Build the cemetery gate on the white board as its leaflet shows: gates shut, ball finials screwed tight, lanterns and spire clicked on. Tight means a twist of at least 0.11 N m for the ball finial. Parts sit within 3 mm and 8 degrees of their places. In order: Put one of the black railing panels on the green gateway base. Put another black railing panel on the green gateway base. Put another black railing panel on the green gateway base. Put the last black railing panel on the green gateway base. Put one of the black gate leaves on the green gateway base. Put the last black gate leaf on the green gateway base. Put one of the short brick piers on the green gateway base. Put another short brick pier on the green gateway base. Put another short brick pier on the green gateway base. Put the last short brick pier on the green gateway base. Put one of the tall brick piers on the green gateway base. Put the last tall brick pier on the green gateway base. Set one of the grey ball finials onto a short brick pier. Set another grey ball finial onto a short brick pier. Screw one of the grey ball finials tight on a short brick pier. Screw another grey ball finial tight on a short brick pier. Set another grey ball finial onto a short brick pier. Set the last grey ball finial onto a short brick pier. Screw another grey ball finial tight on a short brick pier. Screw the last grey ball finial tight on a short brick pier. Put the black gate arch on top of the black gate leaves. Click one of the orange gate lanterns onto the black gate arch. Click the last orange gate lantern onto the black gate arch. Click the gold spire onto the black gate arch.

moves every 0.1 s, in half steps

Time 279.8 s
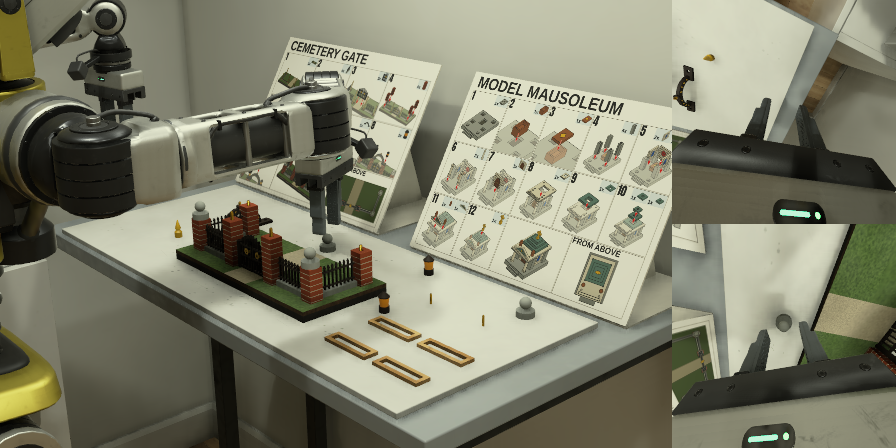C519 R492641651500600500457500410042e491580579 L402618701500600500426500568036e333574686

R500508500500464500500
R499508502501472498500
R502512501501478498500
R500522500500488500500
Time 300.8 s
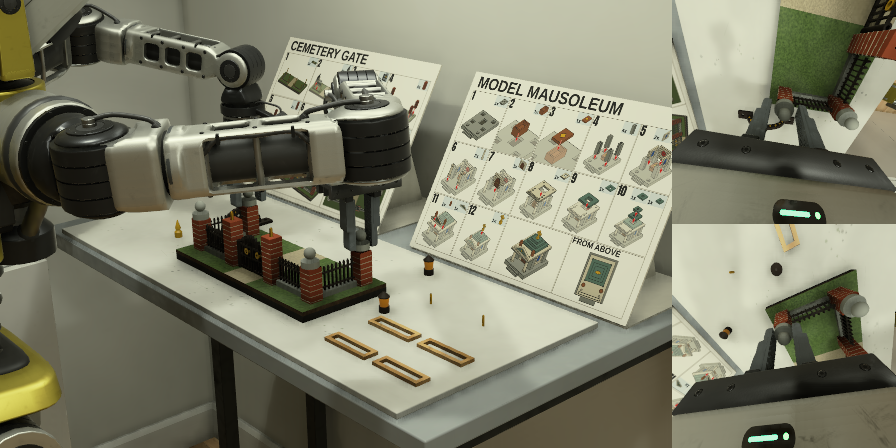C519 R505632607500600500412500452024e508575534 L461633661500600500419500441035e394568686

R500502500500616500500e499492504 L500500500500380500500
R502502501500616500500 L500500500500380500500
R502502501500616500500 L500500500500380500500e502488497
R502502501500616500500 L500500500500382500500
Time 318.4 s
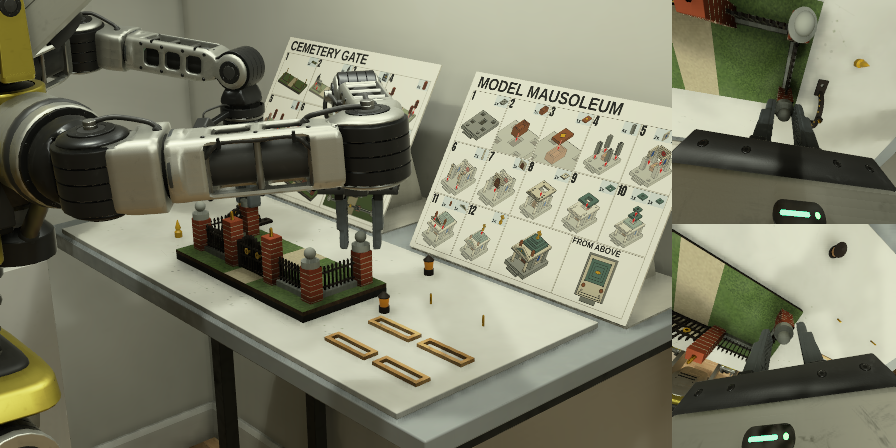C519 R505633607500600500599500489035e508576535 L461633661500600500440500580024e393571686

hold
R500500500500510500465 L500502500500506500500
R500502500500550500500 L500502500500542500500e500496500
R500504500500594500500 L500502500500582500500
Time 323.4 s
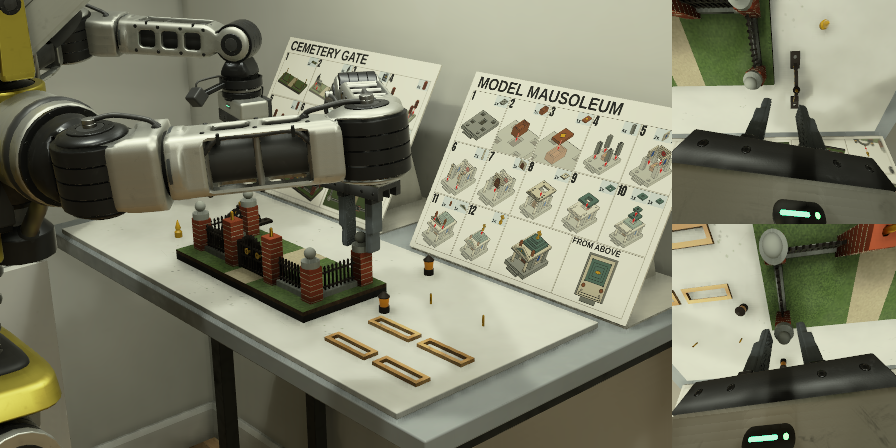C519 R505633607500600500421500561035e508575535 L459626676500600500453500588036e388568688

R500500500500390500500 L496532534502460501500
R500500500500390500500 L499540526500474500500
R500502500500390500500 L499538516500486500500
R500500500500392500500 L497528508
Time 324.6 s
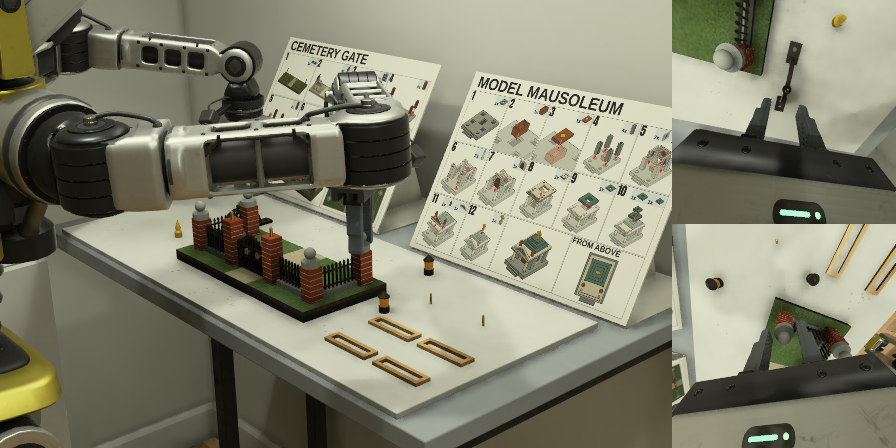C519 R505633607500600500470500405035e508576535 L459635681500600500434500575036e388572689

hold
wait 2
L498510499500502500494
L498520499500504500500
L498536499
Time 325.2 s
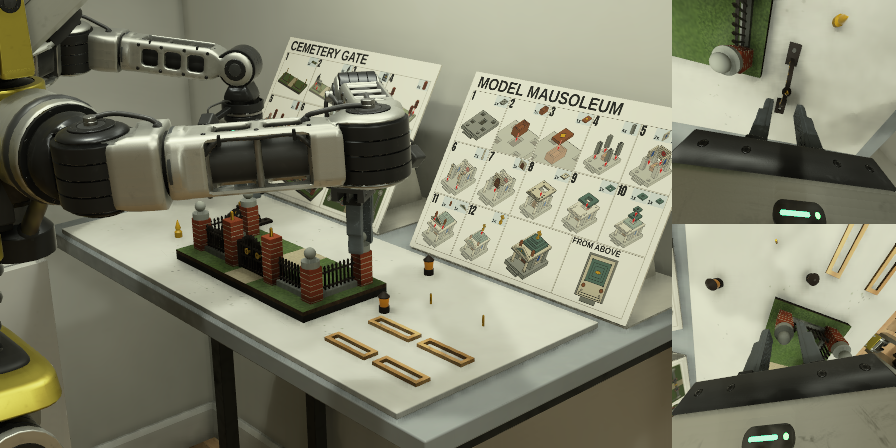C519 R505633607500600500470500405035e508576535 L459637681500600500435500576030e388573689

L500546500
L500542500
L502528501
L500514500
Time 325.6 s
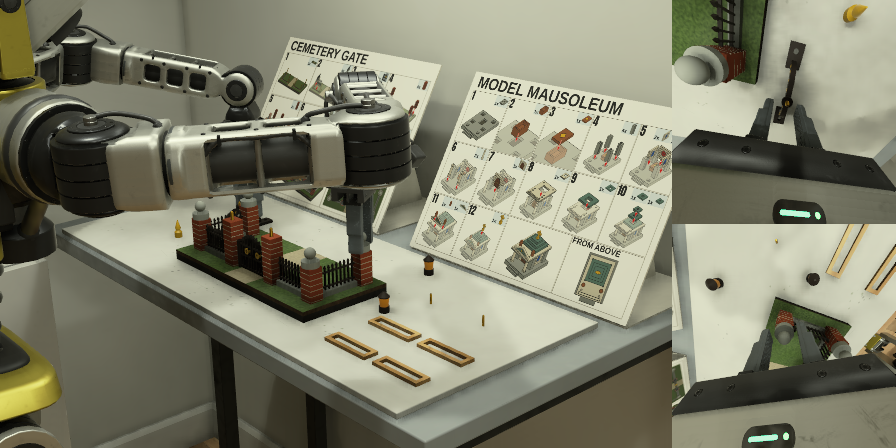C519 R505633607500600500470500405035e508576535 L459645681500600500435500576030e388577689

hold
hold
L500500500500500500470
hold
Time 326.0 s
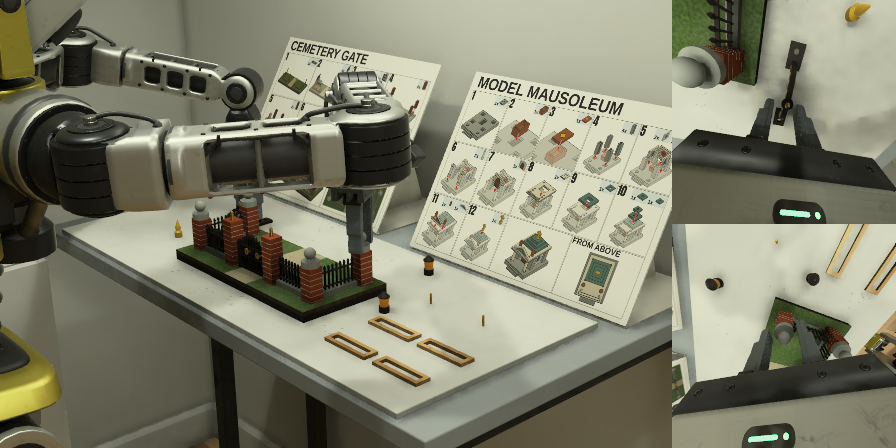C519 R505633607500600500470500405035e508576535 L459646681500600500435500576029e388577689

hold
hold
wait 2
R500502500500546500465
R500504500500594500500e499492497
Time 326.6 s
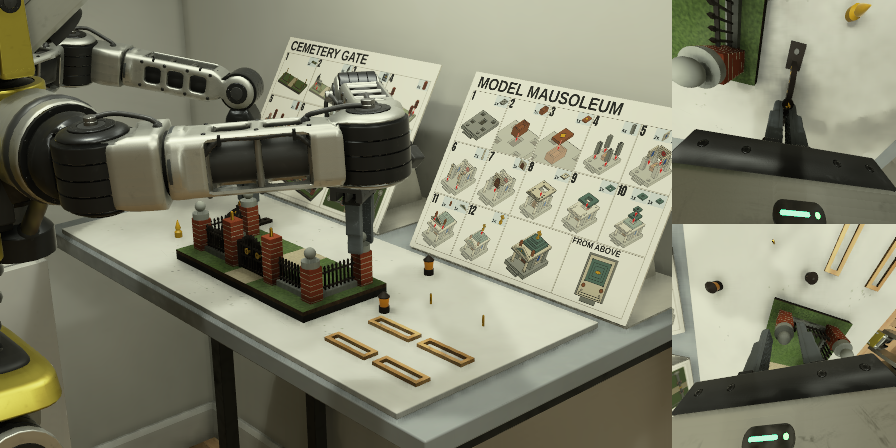C519 R505633607500600500466500406035e508576535 L459646681500600500435500576005e388577689

R500504500500612500500
R500504500500612500500
R500504500500612500500
R500504500500612500500
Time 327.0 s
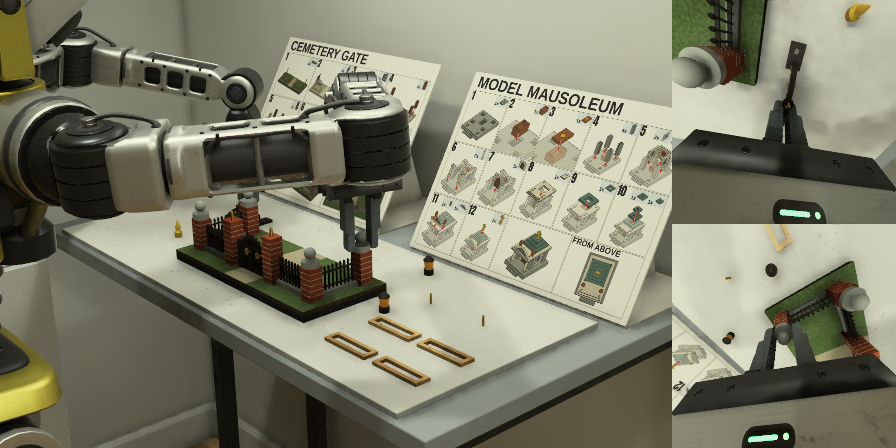C519 R505633607500600500404500470024e508575535 L459646681500600500435500576005e388578689

R500504500500614500500
R500504500500614500500 L500500500
R500504500500612500500
R500504500500612500500e499494497
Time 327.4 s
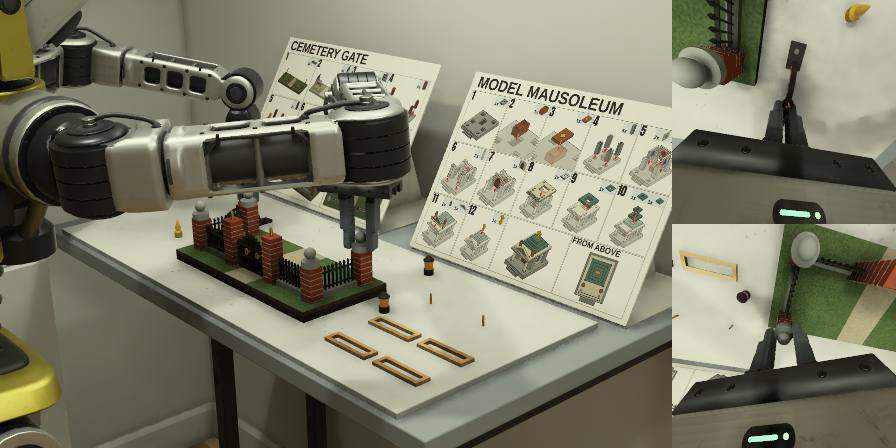C519 R505633607500600500414500551024e508575535 L459646681500600500435500576005e388578689

R500504500500612500500
R500504500500608500500
R500504500500586500500
R500504500500562500500
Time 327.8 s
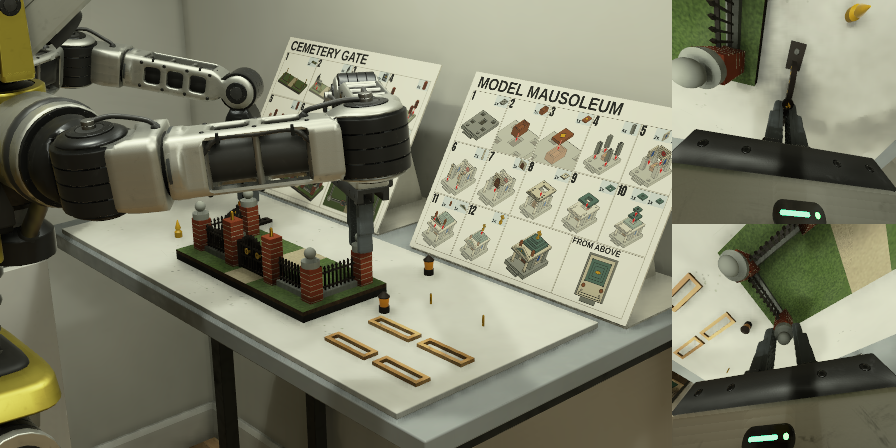C519 R505633607500600500472500596024e508574535 L459646681500600500435500576005e388578689

R500504500500552500500
R500504500500548500500
R500502500500548500500
R500502500502548501500
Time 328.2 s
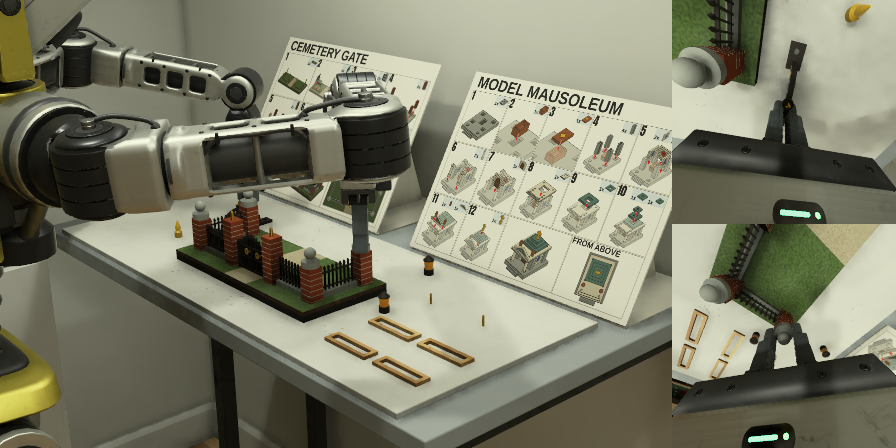C519 R505633607501600500508500600024e508574535 L459646681500600500435500576005e388578689

R500502500502548501500e500496500
R500502500499546502500
R500502500499532502500
R500502500500514500500
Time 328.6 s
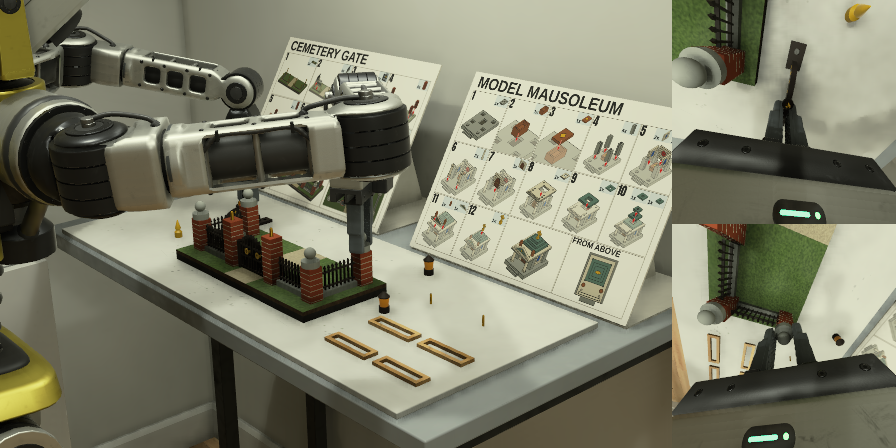C519 R505633607500600500536500593024e508574535 L459646681500600500435500576005e388578689

hold
hold
R500502500500502500512
hold
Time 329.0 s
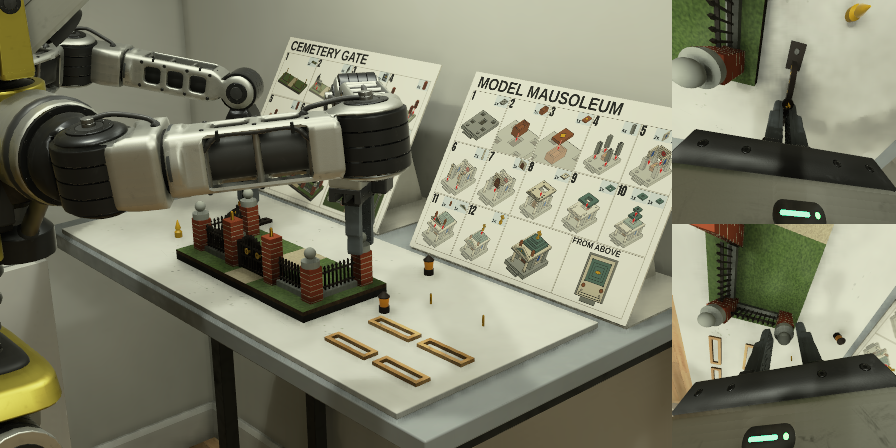C519 R505633607500600500537500593036e508574535 L459646681500600500435500576005e388578689

hold
hold
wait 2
R500488500 L500486500
R500474500 L500470500
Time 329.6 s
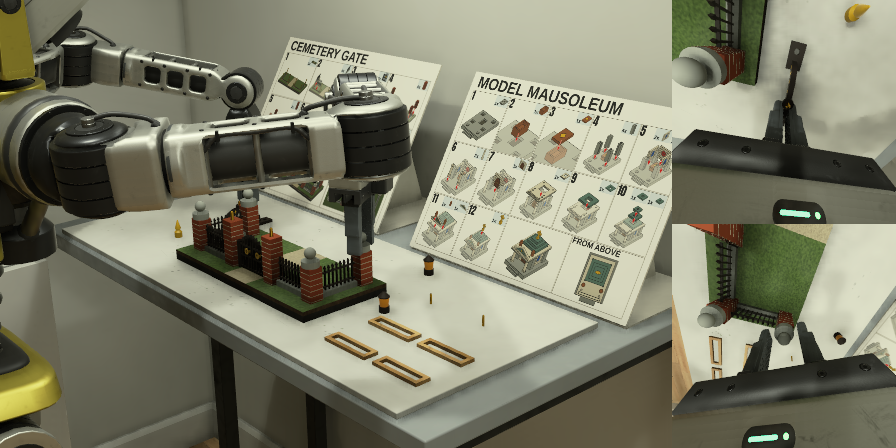C519 R505633607500600500537500593036e508574535 L459645681500600500435500576005e388577689

R503456502 L499444494500496500500e496470499
R508450506 L501424488500494500500e497460498
R524460514500502500500 L501418477500488500500e501460496
R544476528500504500500 L501426467500482500500e505464493
